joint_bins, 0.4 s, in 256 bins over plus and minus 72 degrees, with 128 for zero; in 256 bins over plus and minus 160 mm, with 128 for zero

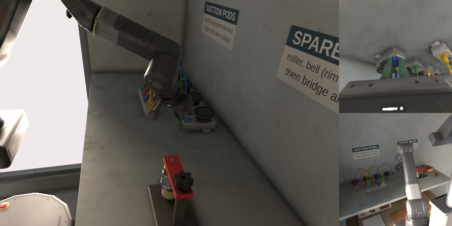R joints 17 53 59 37 56 -80, 723 -145 81, 41 40 -82, -69 72 0, 14. Torso joints 464. Base. Camera 497 -794 483, 24 83 -50, 97 -25 6

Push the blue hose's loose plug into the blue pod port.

127 131 129 159 115 115 0 128 128 128 128
